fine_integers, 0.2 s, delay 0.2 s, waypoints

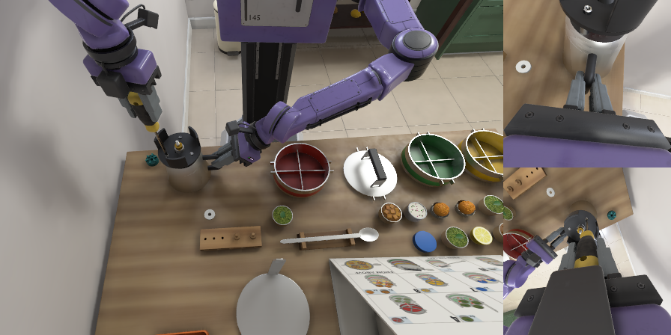R 551 -265 284, 0 1 -100, -20 -98 -1, 33. L 522 -150 62, 10 -76 -64, -99 -13 0, 14. Base. Camera 895 -59 674, -50 0 -87, -2 100 1
55090,-26472,28436,-31186,3224,31,3280,52220,-15022,6196,18317,-16028,8558,1370,0,0,0

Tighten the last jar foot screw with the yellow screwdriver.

55088,-26573,28218,-24486,19683,40,2308,52161,-14940,6210,18308,-16004,8530,0,12,2,-8
